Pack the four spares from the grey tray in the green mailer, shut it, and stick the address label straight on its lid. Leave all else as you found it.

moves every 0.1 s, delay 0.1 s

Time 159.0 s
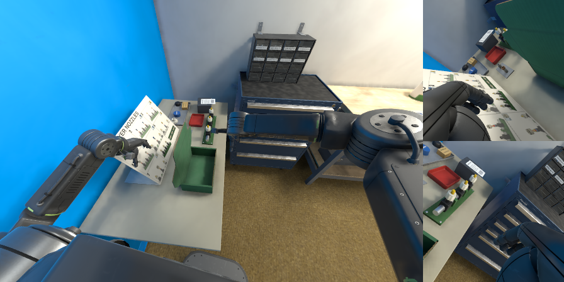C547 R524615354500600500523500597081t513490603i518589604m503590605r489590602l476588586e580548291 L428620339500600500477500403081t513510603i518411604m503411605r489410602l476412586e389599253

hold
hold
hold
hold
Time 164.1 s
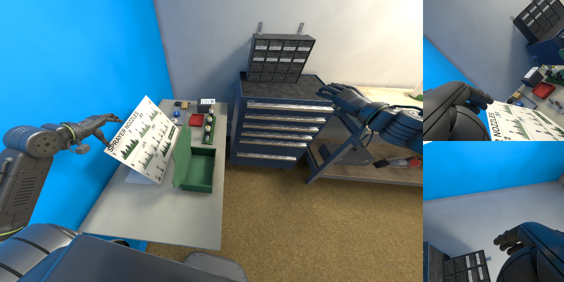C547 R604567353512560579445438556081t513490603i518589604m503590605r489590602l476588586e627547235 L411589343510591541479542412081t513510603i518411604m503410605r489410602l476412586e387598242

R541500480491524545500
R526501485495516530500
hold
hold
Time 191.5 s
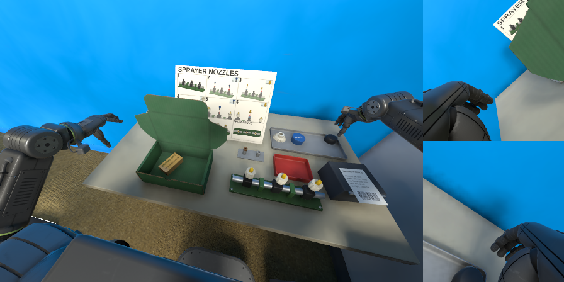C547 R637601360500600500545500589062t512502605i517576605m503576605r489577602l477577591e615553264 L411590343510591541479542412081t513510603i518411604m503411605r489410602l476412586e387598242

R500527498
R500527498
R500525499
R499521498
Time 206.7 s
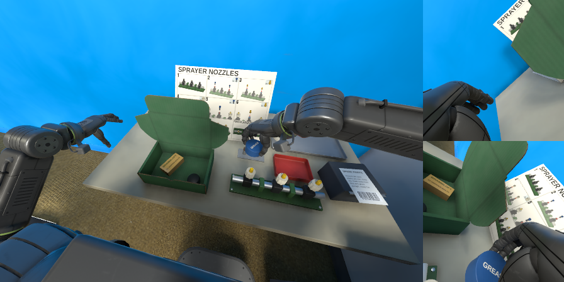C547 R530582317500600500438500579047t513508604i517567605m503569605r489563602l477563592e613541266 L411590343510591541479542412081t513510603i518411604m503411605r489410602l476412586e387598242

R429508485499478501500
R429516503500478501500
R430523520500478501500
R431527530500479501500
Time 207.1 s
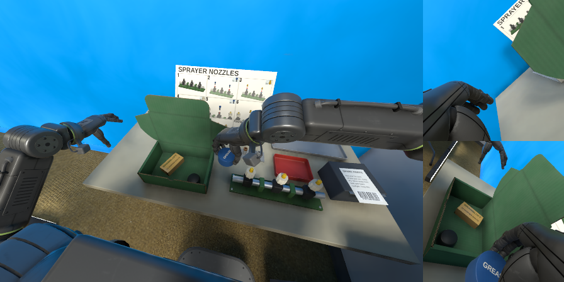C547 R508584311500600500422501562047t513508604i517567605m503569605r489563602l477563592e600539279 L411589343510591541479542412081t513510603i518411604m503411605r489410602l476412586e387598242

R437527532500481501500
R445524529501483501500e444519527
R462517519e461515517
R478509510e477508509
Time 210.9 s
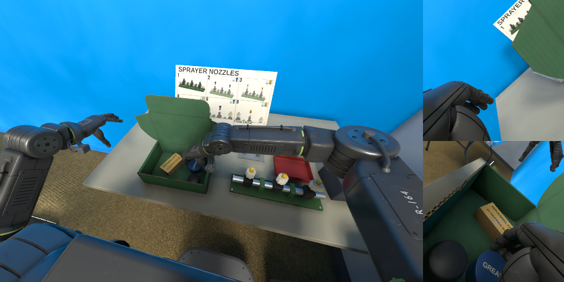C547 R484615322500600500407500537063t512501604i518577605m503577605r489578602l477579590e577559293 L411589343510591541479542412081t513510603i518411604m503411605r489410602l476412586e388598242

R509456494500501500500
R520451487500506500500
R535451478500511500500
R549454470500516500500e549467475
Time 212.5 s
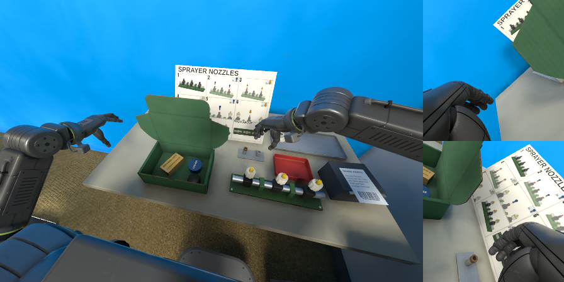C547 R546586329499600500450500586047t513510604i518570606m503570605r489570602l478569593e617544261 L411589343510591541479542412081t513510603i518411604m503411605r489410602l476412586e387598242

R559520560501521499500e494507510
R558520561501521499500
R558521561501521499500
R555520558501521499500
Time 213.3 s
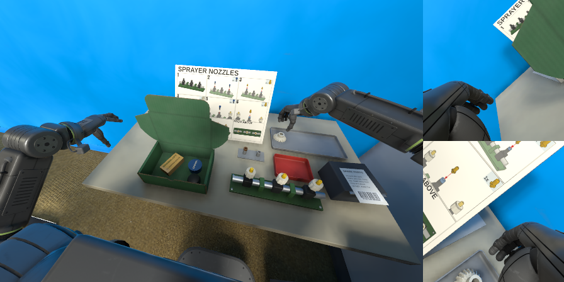C547 R579597362499600499489501599048t513509604i518570606m503570605r489570602l478569593e611549269 L411589343510591541479542412081t513510603i518411604m503411605r489410602l476412586e387597242

R505501504
hold
hold
hold
R500512498500501500500
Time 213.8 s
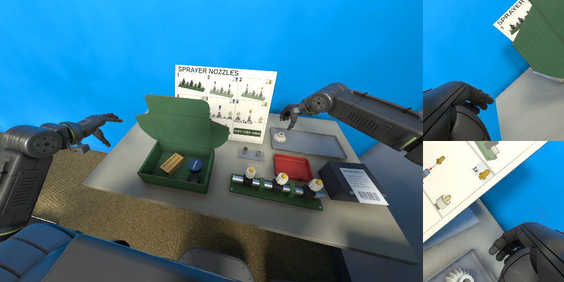C547 R581598365500600500491500600048t513509604i518570606m503570605r489570602l478569593e610550271 L411589343510591541479542412081t513510603i518411604m503411605r489410602l476412586e387597242

R501524497e500508501
R501532497500501500500e499512501
R501532497e499511501
R501529498
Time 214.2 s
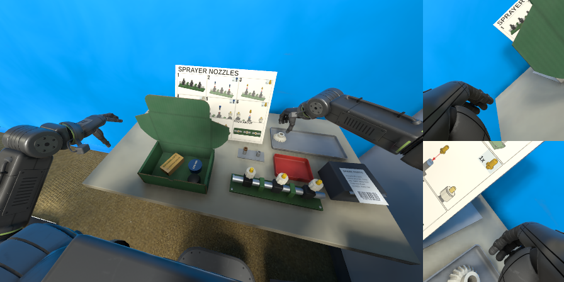C547 R581603364500600500492500600048t513509604i518570606m503570605r489570602l478569593e610552271 L411589343510591541479542412081t513510603i518411604m503411605r489410602l476412586e387598242

R500525498t500503500i500498500m500497500r500497500l499504498
R501519499t500509500i500492500m500491500r500491500l499498498
R500512499t500512500i500488500m500488500r500488500l499495498
Rt500511500i500488500m500487500r500487500l500494498
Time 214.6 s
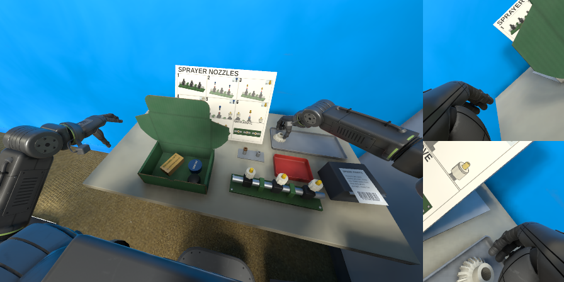C547 R581612364500600500492500600041t513512605i518567606m503566606r489566603l477569593e609556271 L411590343510591541479542412081t513510603i518411604m503411605r489410602l476412586e387598242

Rt500511500i500488500m500489500l500492499
Rt500503500i500494500m500494500r500494500l500489500
Rt500501499i500498499m500499499r500494500l500493500
Rt501508497i500497498m500498498l500493500
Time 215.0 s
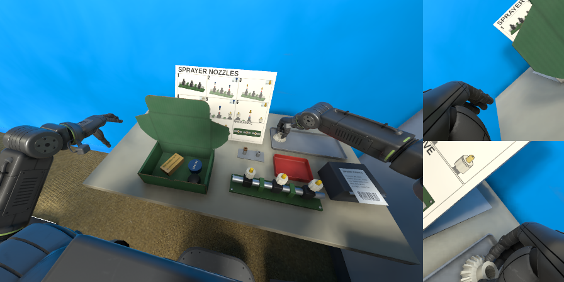C547 R581613364500600500492500600020t512522605i518554606m503554606r489553603l477558591e609557271 L411590343510591541479542412081t513510603i518411604m503411605r489410602l476412586e387598242

Rt501515496i500495498m500497498
Rt501513497
Rt501508498
hold
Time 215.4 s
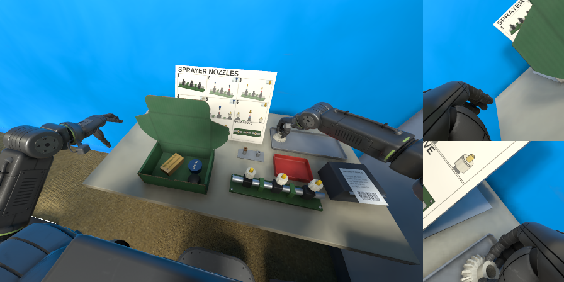C547 R581614364500600500492500600019t513523604i518554605m503555605r489549603l477551591e609557271 L411590343510591541479542412081t513510603i518411604m503410605r489410602l476412586e387598242

hold
R501491499t500508498
R500481498t500510498i499494499m501495499r500499500l500498500
R495471493
R487465487500498500500
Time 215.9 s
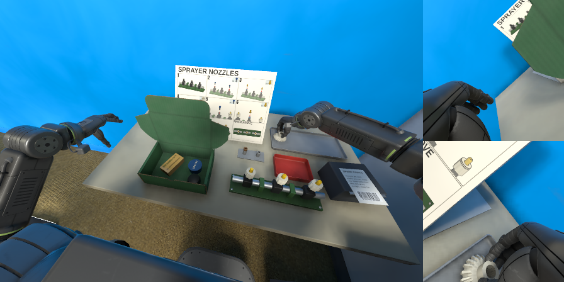C547 R581612364500600500492500600019t513523604i518554605m503555605r489549603l477551591e609556271 L411590343510591541479542412081t513510603i518411604m503411605r489410602l476412586e387598242

R472465474500495500500
R458468463500492500500e511482486
R447472453500490500500t501512497i500493498e510484487
R441474447500488500500t501514496i500492498m500494498e507483490
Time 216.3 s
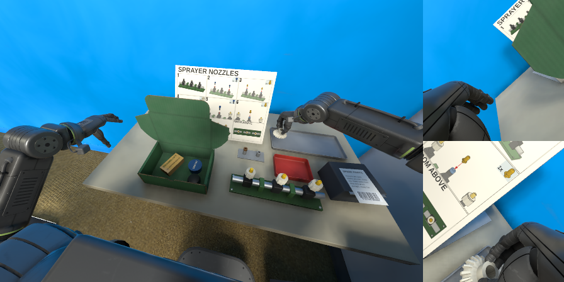C547 R574602358500600500488500599019t513523604i518554606m504554606r489548603l477549591e612551268 L411590343510591541479542412081t513510603i518411604m503411605r489410602l476412586e387598242

R438475444500488500500i500492497
R437475443499488501500i499492497
R436477444499488501500
R435479445499488501500
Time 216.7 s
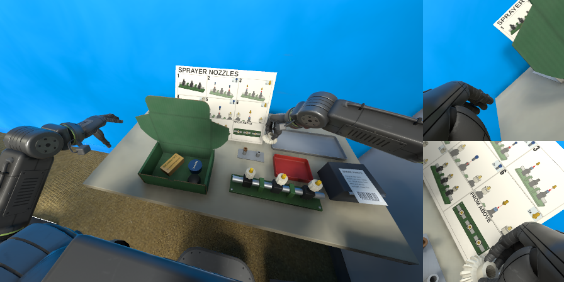C547 R553593341501600501475499597018t513523604i518553605m503554606r489548603l477549591e614546265 L411590343510591541479542412081t513510603i518411604m503411605r489410602l476412586e387598242

R433483446499487500500e486486515
R431486447499487500500e480485521
R430488448499487500500e474484526
R429490450499488501500e466486531
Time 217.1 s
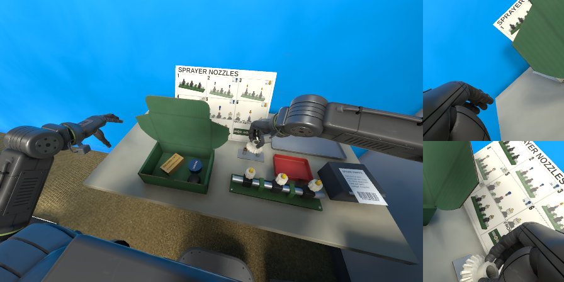C547 R536588327501600501464499593018t513523604i518553605m503554606r489548603l477549591e611543269 L411590343510591541479542412081t513510603i518411604m503410605r489410602l476412586e387598242

R427494458499488501500e458488536
R424500468500488501500e446493541
R421506480500488500500e438498543
R418512490500488500500e432502541
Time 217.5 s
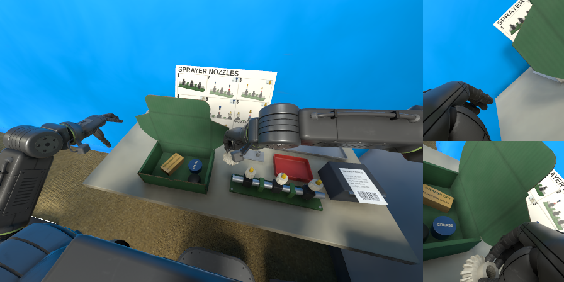C547 R513586314500600500453500588018t513523604i518553605m503554606r489548603l477549591e599538279 L411589343510591541479542412081t513510603i518411604m503410605r489410602l476412586e387598242

R416515497500488501500
R417517500500488501500
R423516501500489501500
R433514500500490501500
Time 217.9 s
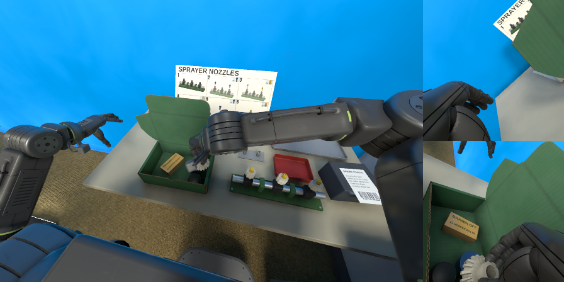C547 R488590312501600500442500582018t513523604i518553605m503554606r489548603l477549591e578539291 L411589343510591541479542412081t513510603i518411604m503411605r489410602l476412586e388597242

R454509500
R474505499501496501500
hold
Rt501512497i500494499
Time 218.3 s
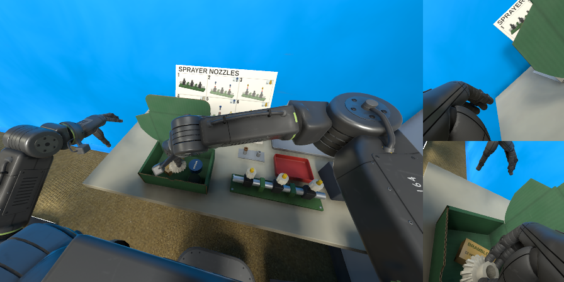C547 R471593313501600500435501576018t513523604i518553605m503554606r489548603l477549591e563543296 L411589343510591541479542412081t513510603i518411604m503411605r489410602l476412586e388597242

Rt501509498i500495499m500495498
hold
R501502499
R501513499e499506501
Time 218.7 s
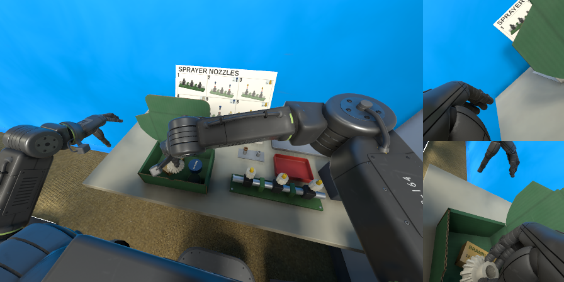C547 R470593313500600500435500576018t513523604i518554606m503554606r489548603l477549591e562543296 L411589343510591541479542412081t513510603i518411604m503411605r489410602l476412586e388597242

R502526498e499511501
R501536498500499501500
R501539498
R501536498
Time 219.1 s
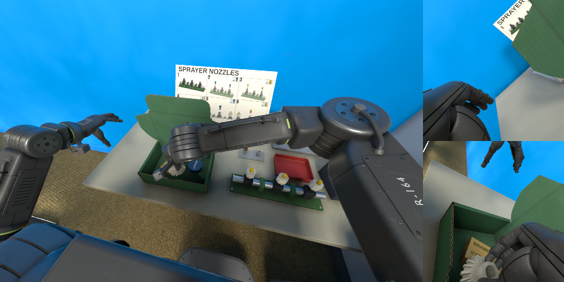C547 R470599313500600500435500576018t513523604i518554606m503554606r489548603l477549591e561545296 L411589343510591541479542412081t513510603i518411604m503411605r489410602l476412586e388597242

R502531498
R501524498500500500500
R501518498t500507498i500496499m501496499e499517500
R500512499t500503500i500499500m500499500e498513500
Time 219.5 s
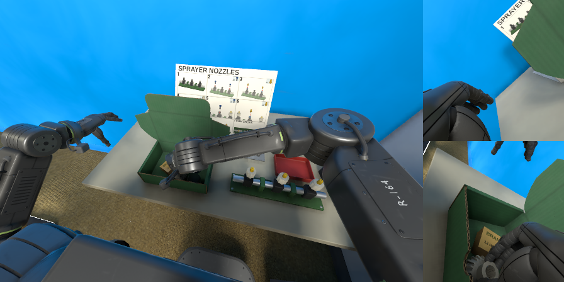C547 R470610312499600500434499575018t513523604i518554606m503554606r489548603l477549591e561553296 L411588343510591541479542412081t513510603i518411604m503411605r489410602l476412586e387597242

R501507499t500499500i500501500m500501500r500501500e499509500
R501504499t500499500i500501500m500501500r500502500l500502500e499506500 Le501498499
Rt500498500i500502500m500502500r500503500l500503500
Rt500498500i500503500m500502500r500503500l500503500
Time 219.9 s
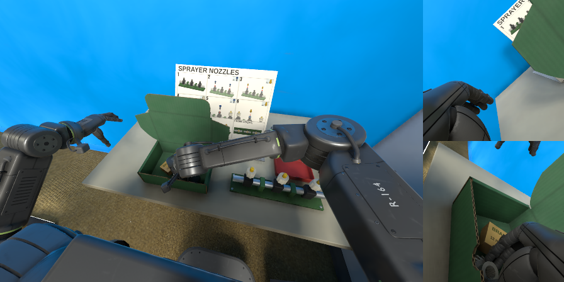C547 R470613312500600500434500576022t513521605i518555606m503556606r489549603l477550591e561555296 L411589343510591541479542412081t513510603i518411604m503411605r489410602l476412586e387597242

Rt500495500i500506500m500506500r500507500l500507500
Ri500507499m500506499r500509500l500512500
Rr500510500
Ri500502500r500507500l500507500
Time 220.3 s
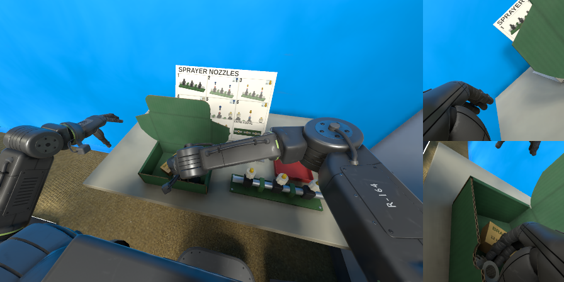C547 R471614312500600500434500576031t512517605i518561606m503561606r489556603l476558592e561556296 L411590343510591541479542412081t513510603i518411604m503411605r489410602l476412586e388598242

R501497499 Lt500497501i500503501m500503500r500503500l500502501
R501488499 Lt500492501i500509501m500509500r500509500l500506503
R501477499 Lt500488501i500512501m500512500r500512500l500508504
R500464498 Lt500488500i500511500m500512500r500512500
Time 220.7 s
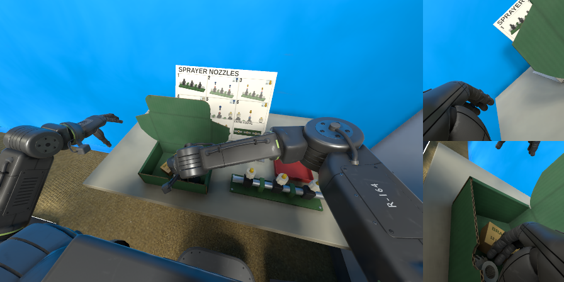C547 R471613312500600500434500576034t512516605i518563606m503563605r489563603l476565592e561556296 L411590343510591541479542412079t513507604i518415606m503414605r490414602l476415587e388598242

R500454496t500505500i499496500m500497500r500496500l501496500 Lt500489500i500510500m500511500r500511500l501506503
R499448488t500506500i499494500m500495500r500494500l501494500 Lt500494500i500503500m500502500r500506500l501507502
R497446480i500494500m500495500e498465498 Lt501477497i500512499m500507499r500504500l500507501
R496449473i500498500m500499500l500497500e493454495 Lt500499500i500500499m500501500l500501500
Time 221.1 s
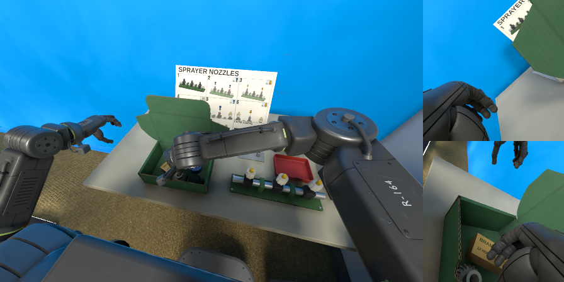C547 R470601311499600500435499576028t513520605i517559606m503560605r489560603l477561592e562549296 L411590343510591541479542412053t513493605i518428606m503427605r490428602l477424591e388598242

R495457471t501508498i500496499m500499499e492455494 Lt501484497i500510499m500507499l499500499
R497471477t500501500i500499500m500498500e494468495 Lt499509500i500497500m500500501l500502500
Re496483497 Lm500499500l499499499
R500493494i500501500 Lt499511501l499497498
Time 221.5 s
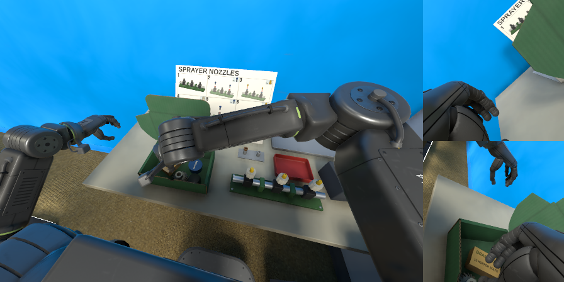C547 R469587304499600501435499576018t513525604i517555605m503557605r489557603l477558592e560536295 L411589343510591541479542412034t513481603i518435605m503432605r490430602l478431593e388598242

Ll499495498
hold
hold
hold
R501496499e499497500 L501495499e500496501
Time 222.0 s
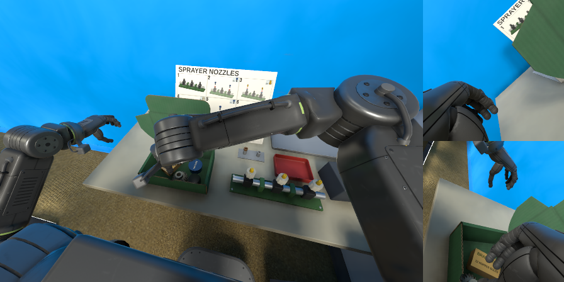C547 R469585303499600500434500576021t513523605i518556605m503556605r489557603l477558592e560535295 L411590343510591541479542412049t512492604i518431605m503430605r490430602l478431593e388598242

R501489499e499490500 L501489499e500490501
R501481499e499482500 L501480499e500481500
R501473498e499474500 L501473499e499474501
R501466498e500470500 L501465498e498469502
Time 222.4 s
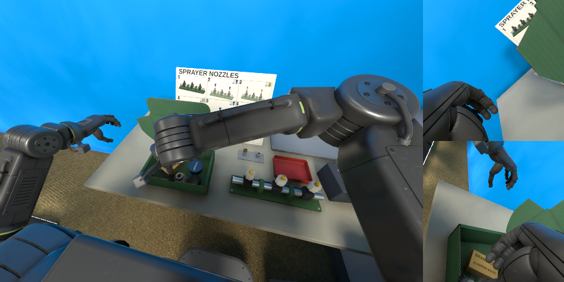C547 R469585303500600500434500576021t513523605i518556605m503556605r489557603l477558592e560536294 L411589343510591541479542412049t512492604i518431605m503430605r490430602l478431593e388598242

R501465498e500468499 L501464499e498468503
R501466499e499469500 L501466499e499469502
R501468499e499470500 L501468499e500470501
R500468499e499470500 L500468499e500470500
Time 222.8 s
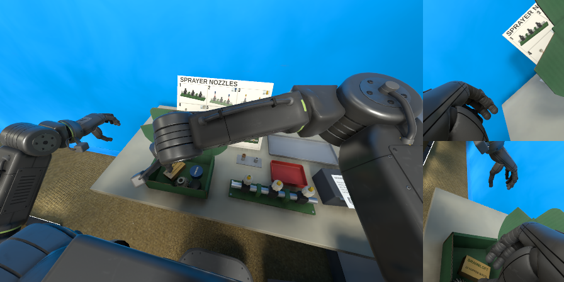C547 R469584303500600500434500576021t513523605i518556605m503556605r489557603l477558592e560535294 L411588343510591541479542412049t512492604i518431605m503430605r490430602l478431593e387598243

R500469499e499470500 L500468498e500470500
R500469499e499470500 L501469498e500470500
R501471499e499471500 L501471499e500470500
R501471499e499471500 L501471499e500470500
